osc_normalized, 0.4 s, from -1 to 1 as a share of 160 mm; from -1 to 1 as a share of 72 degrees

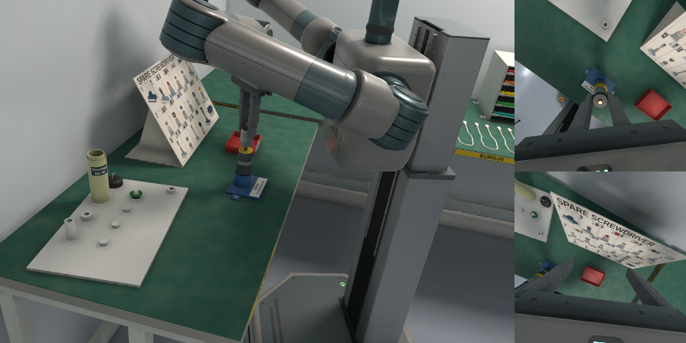R 507 -362 326, 0 0 -100, 0 -100 0, 128. L 340 -79 185, 0 0 -100, 49 -87 0, 34. Camera 440 1066 701, -10 -87 -49, -99 7 8

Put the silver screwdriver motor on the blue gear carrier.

[0.000, 0.000, 0.000, 0.000, 0.000, 0.000, -1.00, 0.002, 0.000, -0.057, 0.000, 0.000, 0.000, 0.57]
